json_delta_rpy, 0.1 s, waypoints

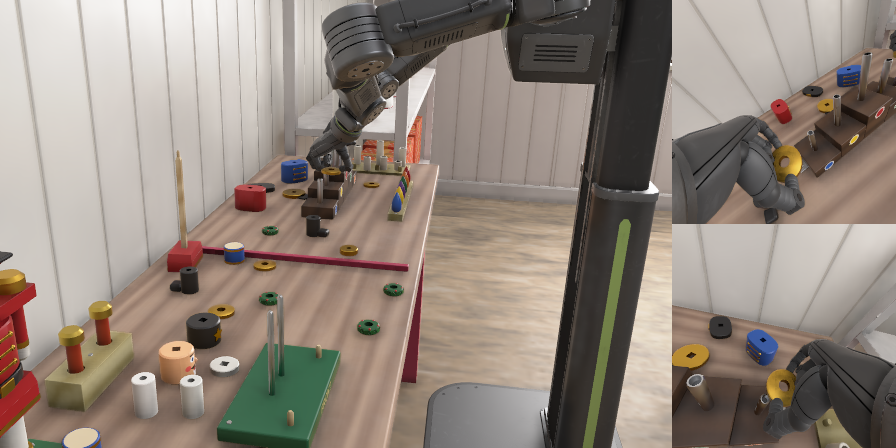R 510 -386 95, 7 34 -94, 90 -42 -8, 24, tips 14 14 91, 13 64 91, 5 38 54, -8 35 48, -18 34 44. L 462 -48 120, -10 -30 -95, -99 15 5, 24, tips 14 -14 91, 13 -64 92, 6 -37 56, -9 -35 50, -18 -34 45. Base. Camera 196 1318 507, 17 -92 -34, -98 -19 1

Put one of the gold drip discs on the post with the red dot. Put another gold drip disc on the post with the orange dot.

{"right": {"position": {"x": -11.6, "y": 21.1, "z": 2.2}, "rotation": {"roll": 0.5, "pitch": 1.4, "yaw": 5.0}, "grip": 0.12, "thumb": {"thumb_x": 0.4, "thumb_y": 3.9, "thumb_z": -1.0}, "index": {"index_x": -0.1, "index_y": -4.0, "index_z": -0.9}, "middle": {"middle_x": 0.0, "middle_y": 0.0, "middle_z": -0.1}, "ring": {"ring_x": 0.0, "ring_y": 0.1, "ring_z": -0.2}, "little": {"little_x": 0.7, "little_y": -0.1, "little_z": 0.5}}, "left": {"position": {"x": 25.9, "y": -135.0, "z": 51.4}, "rotation": {"roll": 0.2, "pitch": 1.4, "yaw": -9.0}, "grip": 0.12, "thumb": {"thumb_x": 0.0, "thumb_y": -4.0, "thumb_z": -1.0}, "index": {"index_x": 0.0, "index_y": 4.0, "index_z": -1.0}, "middle": {"middle_x": 0.0, "middle_y": 0.0, "middle_z": 0.2}, "ring": {"ring_x": 0.0, "ring_y": -0.4, "ring_z": -0.1}, "little": {"little_x": 0.6, "little_y": -0.1, "little_z": -0.7}}, "base": {"forward": 0.1, "left": -0.4, "turn_left": 0.0}}
